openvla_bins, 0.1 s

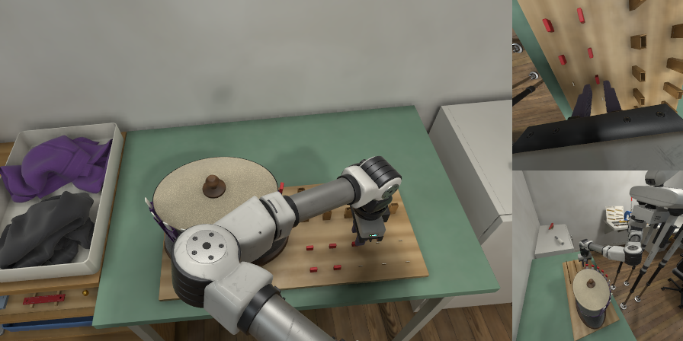R 236 149 880, 6 60 80, -7 -79 60, 22. Base. Camera 868, -6 -60 -79

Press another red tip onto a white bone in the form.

128 128 129 128 128 128 52 128 128 128
